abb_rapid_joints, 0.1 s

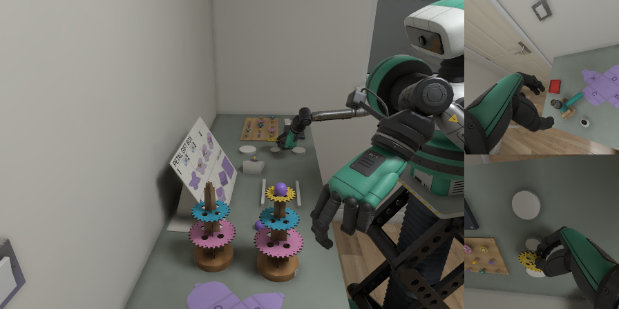R joints -44 43 40 107 -149 59 49, 268 -676 80, 52 -79 -32, -18 27 -95, 0, tips 15 39 123, 23 54 124, 6 53 124, -10 43 56, -22 42 51. L joints 57 71 -21 114 63 -102 45, 458 379 407, 0 -2 -100, -93 -36 0, 59, tips 15 -10 124, 24 -84 126, 6 -84 126, -10 -40 66, -21 -39 60. Torso joints 325. Base. Camera 676 780 751, -11 -89 -44, -99 14 -3
T_ROB_R: MoveAbsJ [-44.4,42.7,40.3,106.6,-149.3,59.5,49.4], vmax, fine, tool0;
T_ROB_R: g_MoveTo 0.0;
T_ROB_R: Set_thumb [15.1,38.9,123.1];
T_ROB_R: Set_index [23.4,54.0,124.3];
T_ROB_R: Set_middle [6.1,52.5,124.3];
T_ROB_R: Set_ring [-10.0,43.0,56.0];
T_ROB_R: Set_little [-21.9,42.1,50.6];
T_ROB_L: MoveAbsJ [56.9,71.1,-20.9,113.7,62.6,-101.7,45.3], vmax, fine, tool0;
T_ROB_L: g_MoveTo 58.6;
T_ROB_L: Set_thumb [15.1,-10.0,124.4];
T_ROB_L: Set_index [23.6,-83.6,125.5];
T_ROB_L: Set_middle [6.0,-83.5,125.6];
T_ROB_L: Set_ring [-9.8,-40.4,66.2];
T_ROB_L: Set_little [-21.5,-39.0,59.8];
Set_torso [325.2];
Set_base [0.0,0.0,0.0];

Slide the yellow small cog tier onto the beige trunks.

T_ROB_R: MoveAbsJ [-44.8,44.8,39.3,112.1,-149.0,61.9,47.7], vmax, fine, tool0;
T_ROB_R: Set_thumb [15.4,51.9,118.1];
T_ROB_R: Set_index [22.3,48.4,122.2];
T_ROB_R: Set_middle [5.6,46.7,121.4];
T_ROB_R: Set_ring [-10.1,43.3,56.0];
T_ROB_R: Set_little [-21.5,42.1,50.5];
T_ROB_L: MoveAbsJ [56.9,71.0,-21.0,113.6,62.6,-101.7,45.2], vmax, fine, tool0;
T_ROB_L: g_MoveTo 58.5;
T_ROB_L: Set_thumb [15.1,-10.3,124.4];
T_ROB_L: Set_index [23.6,-83.8,125.5];
T_ROB_L: Set_middle [6.0,-83.7,125.7];
T_ROB_L: Set_ring [-9.8,-40.4,65.7];
T_ROB_L: Set_little [-21.0,-39.0,59.2];
Set_base [0.0,0.1,0.0];
